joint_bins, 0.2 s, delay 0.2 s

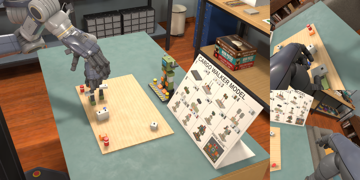R joints -66 83 51 102 -71 -97 -26, 483 -62 411, 0 0 -100, 100 0 0, 96, tips 15 -12 123, 21 106 124, 4 106 125, -13 107 122, -28 104 102. L joints 100 60 -113 109 85 -56 -42, 329 238 94, -13 -10 -99, -62 78 0, 23, tips 16 -20 106, 17 -73 107, 6 -44 74, -11 -40 66, -21 -39 59. Torso joints 697. Base. Camera 827 -809 914, -20 78 -59, 97 25 -1

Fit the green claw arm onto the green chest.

128 128 128 128 128 128 128 255 128 128 128 128 128 128 128 128 128 128 128 128 128 128 128 128 128 128 128 128 128 128 62 128 128 128 128 128 128 128 128 128 128 128 128 128 128 128 128 128 128 128
